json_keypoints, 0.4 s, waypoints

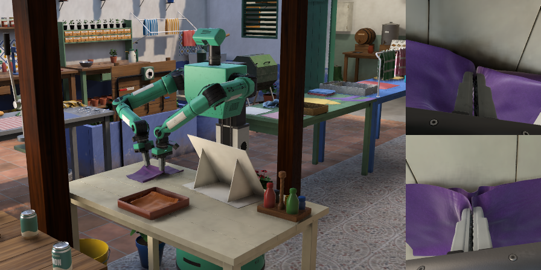R 528 -97 50, 0 24 -97, -100 3 1, 2. L 537 26 49, -1 -7 -100, 100 -4 -1, 3. Base. Camera 2434 1944 887, -74 -63 -24, -65 76 -1
{"right": {"points": [527.8, -124.9, 166.6, 538.7, -97.0, 49.8, 516.4, -96.3, 50.0]}, "left": {"points": [538.5, 33.9, 168.3, 548.7, 25.1, 48.4, 525.3, 26.0, 48.7]}, "base": [0.0, 0.0, 0.000]}

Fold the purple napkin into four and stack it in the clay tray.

{"right": {"points": [527.7, -126.0, 172.7, 540.1, -98.1, 55.9, 514.6, -97.4, 56.2]}, "left": {"points": [538.8, 33.8, 174.4, 550.0, 25.2, 54.6, 524.3, 26.1, 54.9]}}
